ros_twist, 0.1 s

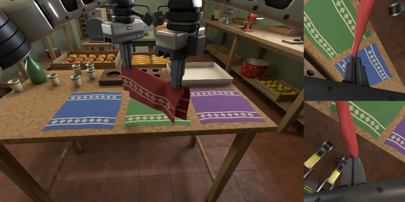R 457 26 993, 0 0 -100, 86 -51 0, 2. L 555 190 992, 0 0 -100, -86 51 0, 2. Base. Head 12 35. Camera 126 18 1163, 80 17 -57, 21 -98 0

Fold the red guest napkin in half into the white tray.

right_twist: {linear: {x: 0.000, y: 0.000, z: 0.000}, angular: {x: 0.00, y: 0.00, z: 0.00}}
right_gripper: {position: 0.003}
left_twist: {linear: {x: 0.000, y: 0.000, z: 0.000}, angular: {x: 0.00, y: 0.00, z: 0.00}}
left_gripper: {position: 0.003}
cmd_vel: {linear: {x: 0.000, y: 0.000}, angular: {z: -0.37}}
head: {pan: 0.00, tilt: 0.00}
